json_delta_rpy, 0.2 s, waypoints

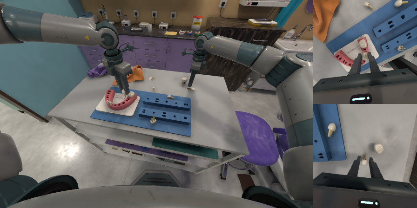R 704 -203 59, 0 0 -100, 93 -35 0, 33. L 538 192 128, 0 0 -100, -51 -86 0, 25. Base. Camera 133 4 517, 63 3 -77, 5 -100 0

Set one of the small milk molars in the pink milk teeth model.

{"right": {"position": {"x": 1.9, "y": 0.1, "z": -16.9}, "rotation": {"roll": 0.0, "pitch": 0.0, "yaw": -2.0}}, "left": {"position": {"x": 0.0, "y": -0.8, "z": -18.8}, "rotation": {"roll": -0.5, "pitch": 0.5, "yaw": -1.5}, "grip": 0.00}}
